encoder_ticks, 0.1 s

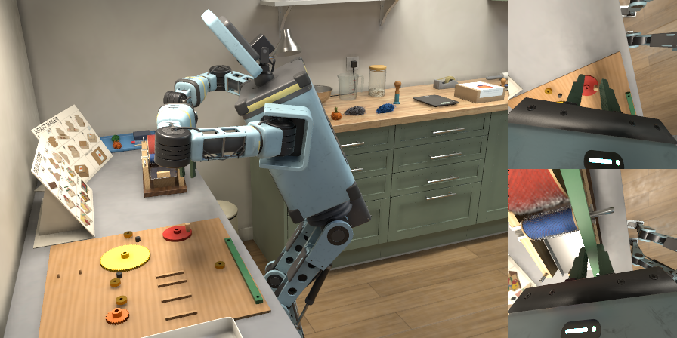R joints 126 47 -102 114 -88 84 141, 463 -215 971, 5 -3 -100, -96 -26 -4, 19. L joints 121 37 -88 127 -82 91 -17, 365 121 1003, 0 0 -100, -95 30 0, 29. Torso joints 432. Base. Camera 59 1692 1620, 5 -93 -36, -100 -4 -4
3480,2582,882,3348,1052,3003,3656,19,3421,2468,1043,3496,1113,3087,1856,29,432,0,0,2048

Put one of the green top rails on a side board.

3484,2575,867,3352,1041,2999,3667,0,3423,2468,1044,3497,1114,3088,1857,29,431,0,0,2048
